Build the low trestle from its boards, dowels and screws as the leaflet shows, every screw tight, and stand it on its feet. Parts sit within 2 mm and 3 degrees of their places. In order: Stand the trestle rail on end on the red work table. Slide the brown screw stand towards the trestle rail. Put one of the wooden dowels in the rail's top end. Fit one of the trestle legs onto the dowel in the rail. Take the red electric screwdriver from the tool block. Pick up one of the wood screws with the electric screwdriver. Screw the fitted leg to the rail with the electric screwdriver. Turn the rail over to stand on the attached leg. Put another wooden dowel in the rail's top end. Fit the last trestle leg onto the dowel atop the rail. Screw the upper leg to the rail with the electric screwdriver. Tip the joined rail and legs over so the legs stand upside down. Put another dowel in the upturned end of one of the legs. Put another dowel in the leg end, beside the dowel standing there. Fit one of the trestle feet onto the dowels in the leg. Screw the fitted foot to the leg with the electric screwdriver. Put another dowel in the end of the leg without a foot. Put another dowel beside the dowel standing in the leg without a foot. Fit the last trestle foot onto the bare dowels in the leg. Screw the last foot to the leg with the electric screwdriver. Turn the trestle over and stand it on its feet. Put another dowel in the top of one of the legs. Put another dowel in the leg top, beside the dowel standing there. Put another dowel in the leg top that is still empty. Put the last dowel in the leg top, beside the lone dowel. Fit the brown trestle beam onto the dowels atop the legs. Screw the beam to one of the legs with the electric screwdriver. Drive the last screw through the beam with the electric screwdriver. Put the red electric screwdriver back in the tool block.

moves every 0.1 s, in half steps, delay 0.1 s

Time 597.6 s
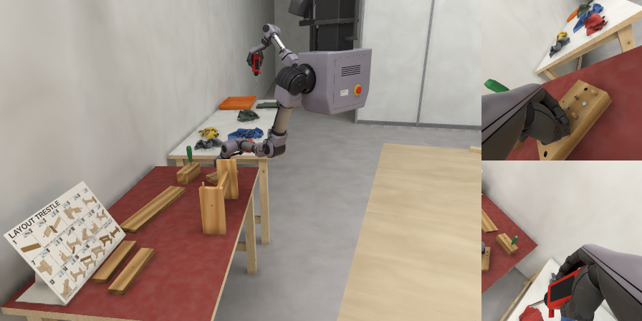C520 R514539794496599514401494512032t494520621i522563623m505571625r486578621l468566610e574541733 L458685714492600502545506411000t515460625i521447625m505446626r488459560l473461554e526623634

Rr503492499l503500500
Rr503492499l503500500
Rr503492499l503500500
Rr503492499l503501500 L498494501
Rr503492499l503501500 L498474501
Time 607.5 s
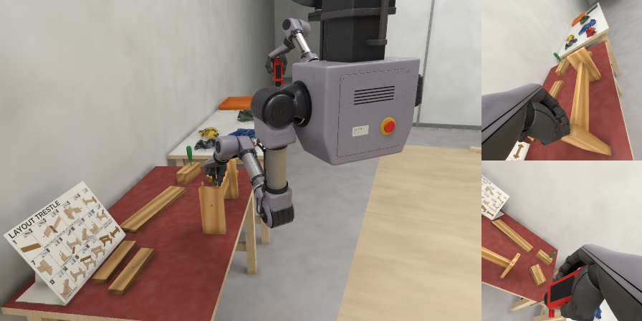C520 R534539662500599515408494538032t494520621i522563623m505571625r486578622l468565610e576541587 L463637569492600503545506411000t516460624i521447624m505446626r488457557l472460552e516628486

Rr503492499l503501500
Rr503492499l503500500 L499496503
Rr503492499l503500500
Rr503492499l503500500
Rt518547483r503492499l503500500 Lt500491497
Rr503492499l503500500
Rr503492499l503500500
Rr503492499l503501500
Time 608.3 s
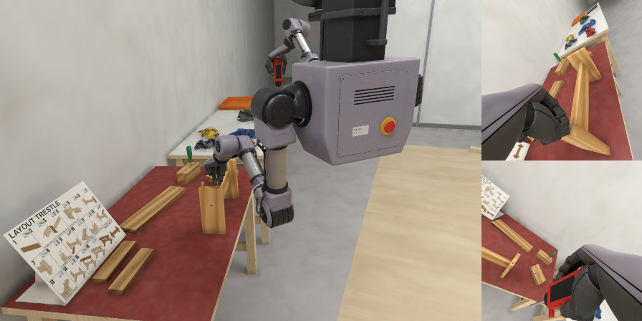C520 R534539662500599515408494538032t494520621i522563623m505571625r486578622l468565610e576541587 L463636569492600503545506411000t516460624i521446624m505446626r488457556l472460551e515628487

Rr503492499l503501500
Rr503492499l503501500
Rr503492499l503500500
Rr503492499l503500500 L500502500t500492497
Rr503492498l503500500 Lt500496499i500501500m500502499
Rr503492498l503500500 Lt500501500i500499500m500499500
Rr503492499l503501500
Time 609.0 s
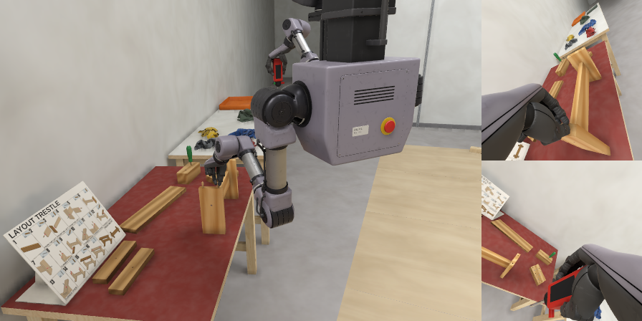C520 R534539662500599515408494538032t494520621i522563623m505571625r486578621l468565610e576541587 L463637569492600503545506411000t516460624i521446625m505445626r488457556l472460551e515628486

Rr503492499l503501500 Lt500501500i500499500m500499500
Rr503492499l503501500 Lt500501500i500499500m500499500
Rr503492499l503500500 Lt500502500i500498500m500498500
Rr503492499l503500500 Lt500506499i501493500m500493499r500501501l500501501
Rr503492499l503500500 Lt500506500i501492501m500492500r500501505l500501504
Rr503492499l503500500 Lt499505500m500495500r500501505l501502505
Rr503492499l503500500 Li500499500m500499500r500501506l500502505
Rr503492499l503500500 Lr500501505l500501504
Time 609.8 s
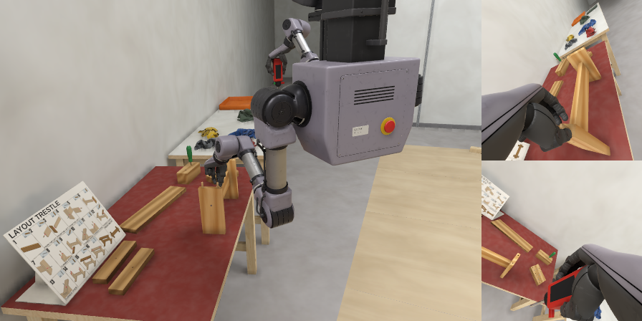C520 R534539662500599515408494538032t494520621i522563623m505571625r486578622l468565610e576541587 L463637569492600503545506411016t516468624i522437625m505437626r488458560l473462555e515628486

Rr503492499l503501500 Lr500501504l500500503
Rr503492499l503501500
Rr503492499l503500500 Li500500501
Rr503492499l503500499 Lt500501500i500498501m500499500
Rr503492499l503500499 L499484503t500505500i500495500m500496500
Rr503492499l502501500 L499462503t500508500i501492500m500493500
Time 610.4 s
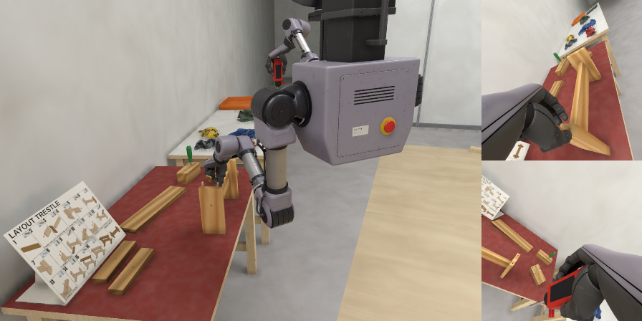C520 R534539662500599515408494538032t494520621i522563623m505571625r486578622l468565610e576541587 L463637569492600503545506411017t515469624i522437626m505437625r489460565l473462559e515628486

Rr503492498l502501500 L484446502500496500500t500510500i501490500m500490500
Rr503492498l503501500 L460442500500492500500t500511500i501489500m500489500
Rr503492499l503500500 L430464495500486500500t500511500i501489500m500489500
Rr503492499l503500500 L408496493500480500500t500511500i501489500m500489500
Rr503492499l503500500 L401524485500476500500t500511500i501490500m500489500
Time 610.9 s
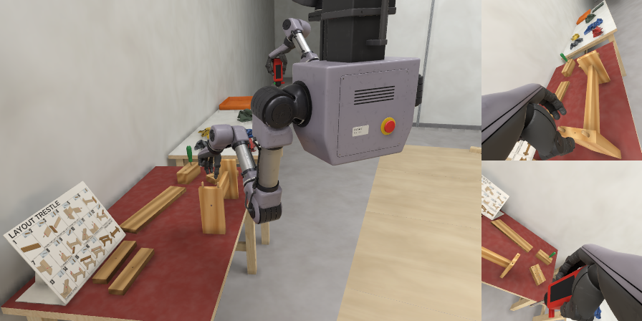C520 R534539662500599515408494538032t494520621i522563623m505571625r486578621l468566609e576541587 L456626569492600503549506413045t515483624i523423626m505423625r489460566l473462559e503627490

Rr503492499l503500500 L402536476500474500500t500512500i501490500m500489500
Rr503492499l503500500 L409544465500474500500t500509500i501492500m500492500
Rr503492499l502501500 L418550455502474499500
Rr503492499l502501500 L426556448501476497500
Rr503492499l502501500 L428558443499476498500
